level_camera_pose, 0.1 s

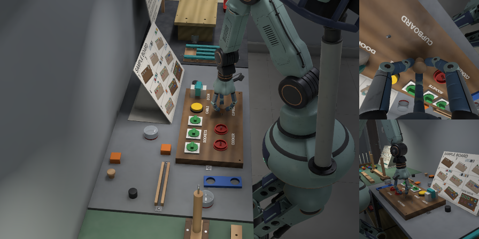R 186 1155 1459, 0 100 0, 8 0 -100, 26, tips 0 -20 146, 19 11 146, -19 11 147. Base. Camera 1982, 0 64 77, 100 0 0
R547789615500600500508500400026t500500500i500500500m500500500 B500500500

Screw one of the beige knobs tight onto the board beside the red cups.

R546790615499600500508501400012t500509496i487493494m512493494
